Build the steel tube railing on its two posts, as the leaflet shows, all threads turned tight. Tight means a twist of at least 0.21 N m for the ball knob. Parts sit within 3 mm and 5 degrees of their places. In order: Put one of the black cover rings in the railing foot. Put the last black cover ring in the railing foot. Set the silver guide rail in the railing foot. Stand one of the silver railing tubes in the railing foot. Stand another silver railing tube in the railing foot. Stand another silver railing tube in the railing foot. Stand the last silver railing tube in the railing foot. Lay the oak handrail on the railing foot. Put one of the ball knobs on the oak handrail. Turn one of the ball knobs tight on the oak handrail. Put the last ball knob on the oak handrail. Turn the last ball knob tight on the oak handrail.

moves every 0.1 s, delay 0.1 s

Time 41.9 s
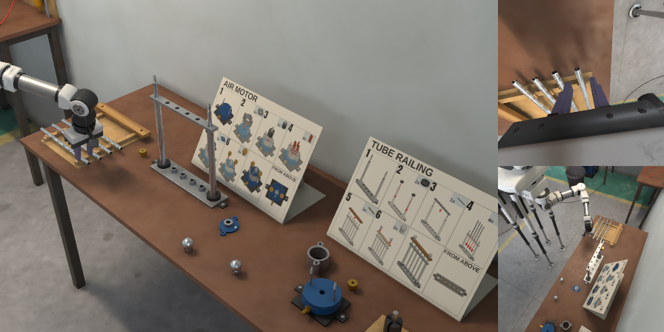C536 R369773639479596521428500430033e294693640

R500511500
R500514500
R500513501
R500509501
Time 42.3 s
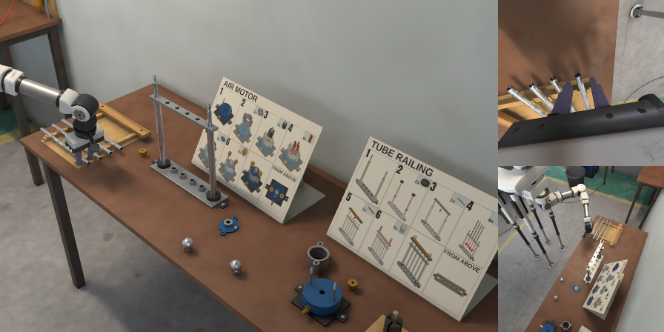C536 R369778639479596521428500430033e295695640

hold
hold
R500500500500500500467
hold
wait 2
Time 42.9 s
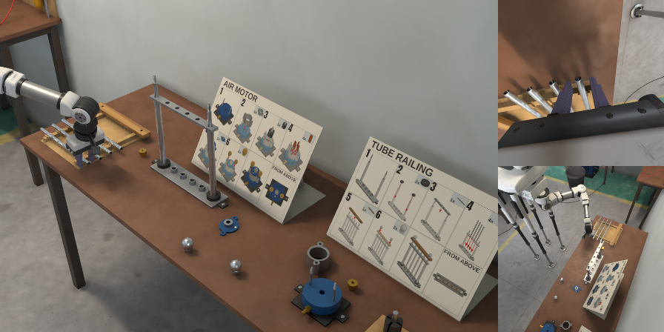C536 R369780639479596521428500430033e295696640

hold
hold
hold
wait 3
R500495500
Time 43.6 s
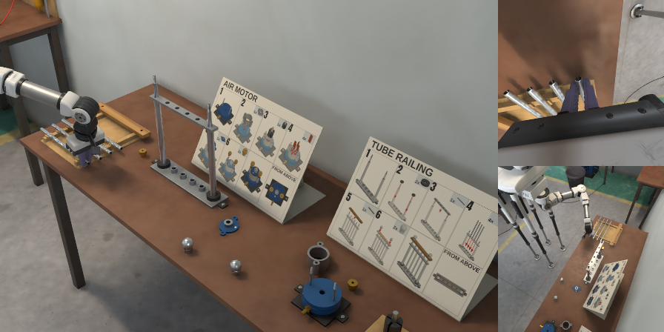C536 R369780639479596521428500430011e295696640

R500489500
R500480500
R500475499
R499478499
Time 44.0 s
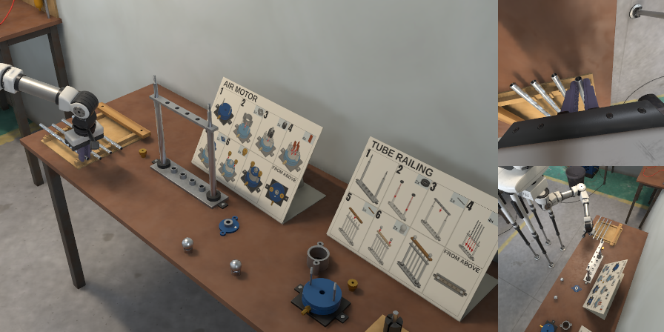C536 R369774639480596521428500430011e295694640

R499486500
R500493501
hold
hold
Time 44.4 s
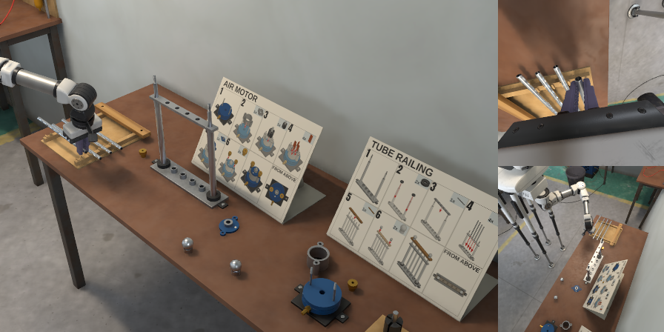C536 R369768639480596521428500430011e294690640

hold
R505494498500499499500e501504500
R511486495498499496500e499501500
R520475492495499493500
R527466489493498490500
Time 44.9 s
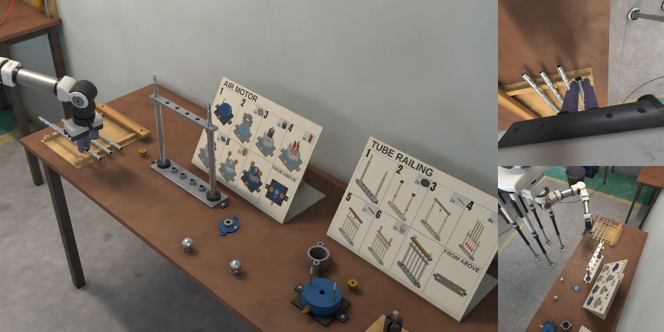C536 R372765638482596519429501429011e294690640

R532459487492497488500
R533457485491497488500
R534456486491498488500
R535456486491498487500
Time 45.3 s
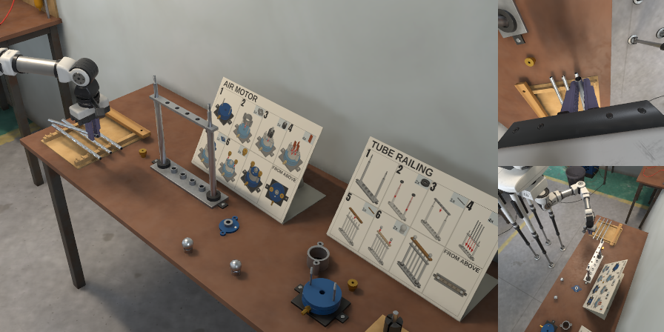C536 R384749633498600507432503426011e295688640

R535456486491497487500e512502503
R534455486492497487500
R534456486492498487500
R534456486491498487500
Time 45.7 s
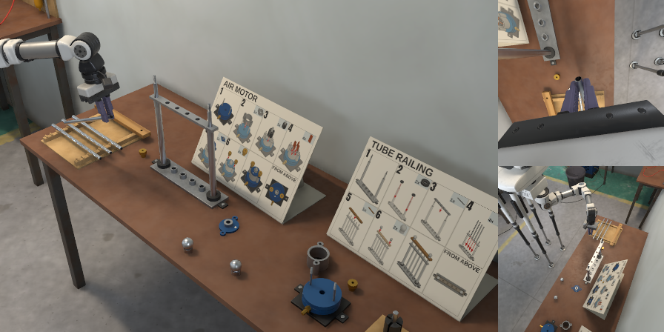C536 R399730627517598494436506423011e300687641

R534455486491497487500
R534454486491497487500
R534454487491498487500
R534454487491498488500
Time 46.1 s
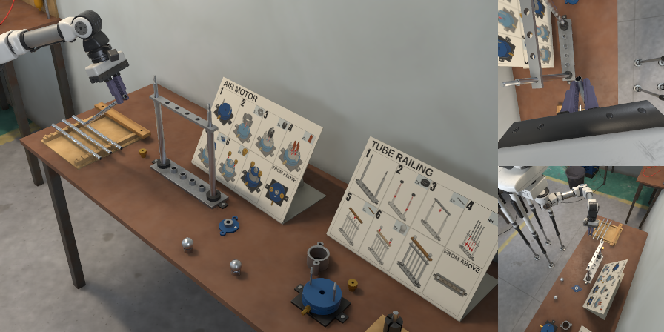C536 R416708620538590480441507419011e310685642

R534454487491497487500
R534454486491497487500
R534453487492497487500
R534453487492497487500
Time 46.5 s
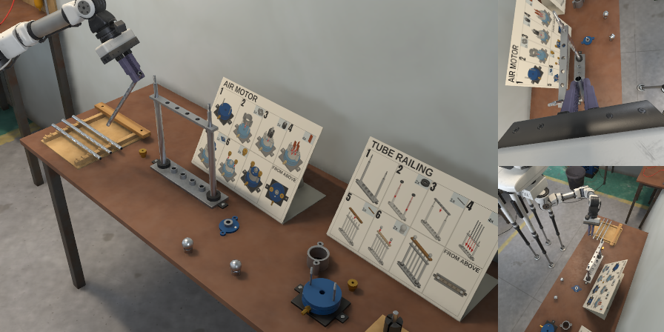C536 R429691615553580471445506417011e317683642

R533453487491497487500
R533453487491497487500
R534453487491497487500
R534453488491497486500
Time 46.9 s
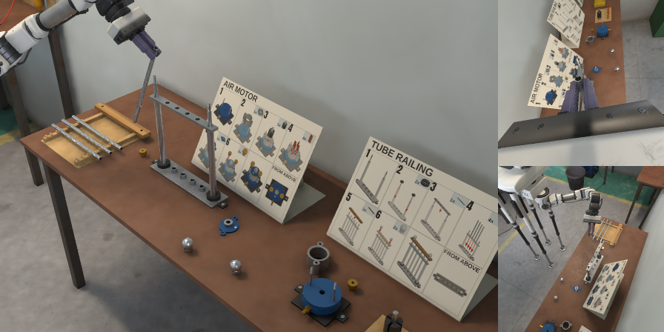C536 R445668609569562464451505413011e330679641

R534454488490497485500
R535454489490497485500
R534461491490497486500
R530471494491497488500
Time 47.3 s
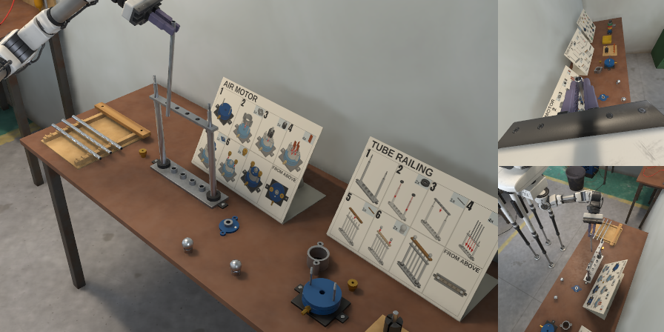C536 R461648604582541459455502411011e341678638

R520490499495498493500
R510504503498499497500
R504509504
R502507503
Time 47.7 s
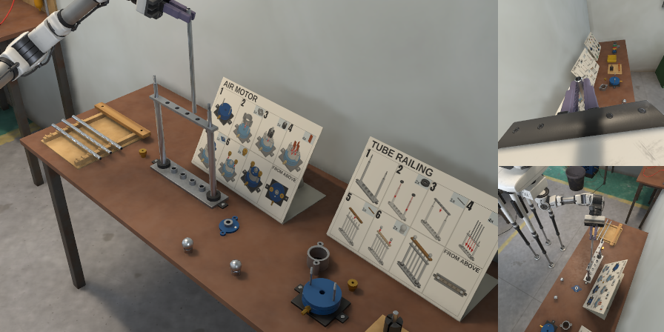C536 R468645603586530459457500410011e345680637

R501504501
hold
R500500500
hold
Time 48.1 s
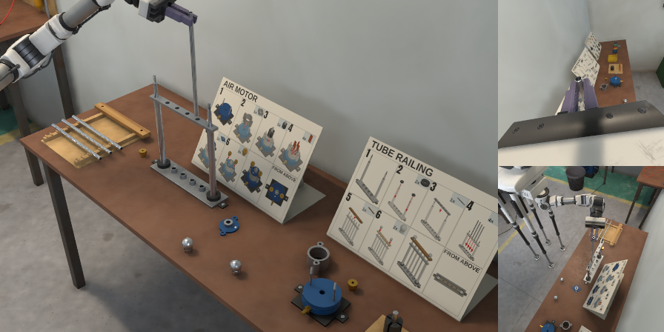C536 R469647604586530459457500410011e345681637

R500500500
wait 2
R500502500
R501504501
R501505501
R501505500
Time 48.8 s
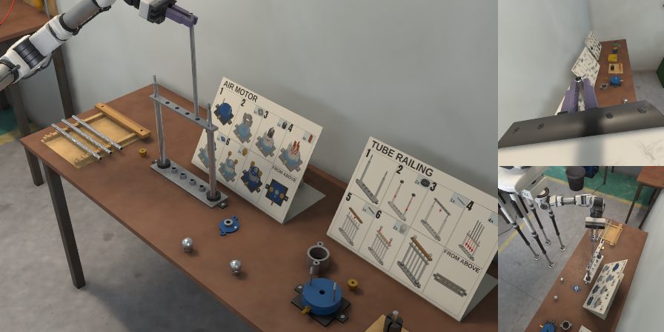C536 R469648604586530459457500410011e345682637

hold
hold
hold
R500501500e503505499
R500502500e500505500
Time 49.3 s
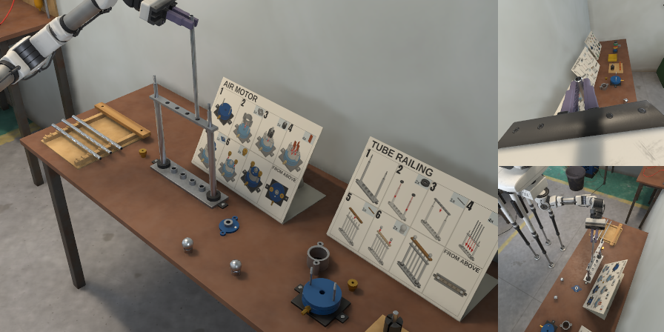C536 R469649604586530459457500410011e345682637

R500504501e500505500
R499504500e497504501
R500505500
R500503500
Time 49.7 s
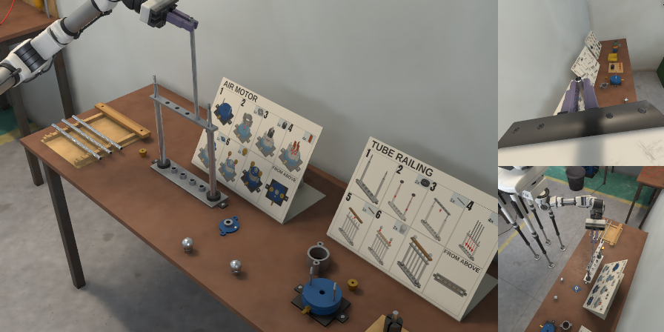C536 R469651604586530459457500410011e345685637

R500503500
hold
R500500500
hold
R500501500
R500508500500499500500
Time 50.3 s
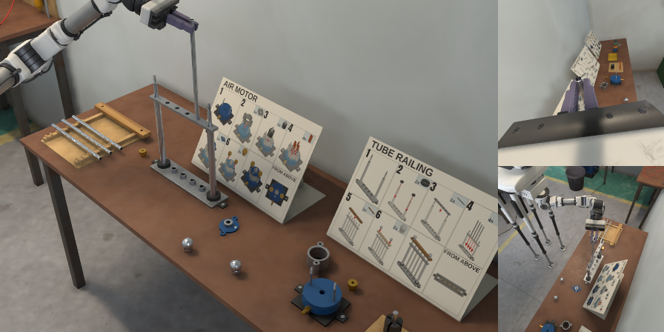C536 R469652604586530459457500410011e344685637

R500518500500498500500
R500534500500497500500
R500547501500496500500
R499554501500495500500
